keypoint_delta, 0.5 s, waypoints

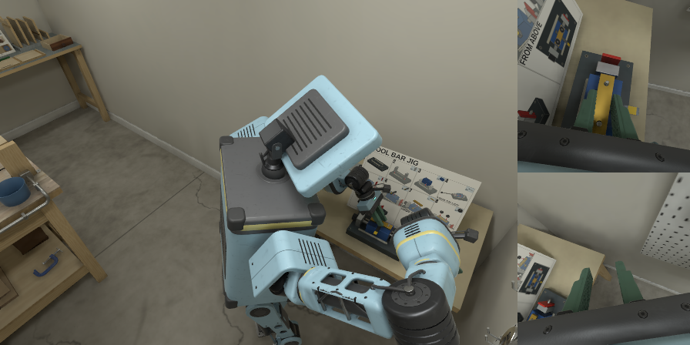R 497 801 463, 64 77 -5, -8 1 -100, 34. L 437 1019 781, 51 77 -39, -61 0 -79, 21. Base. Camera 1125, -3 69 73, 100 5 0

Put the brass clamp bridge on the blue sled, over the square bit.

R500500500 L493506505513499517487499484 B500500500
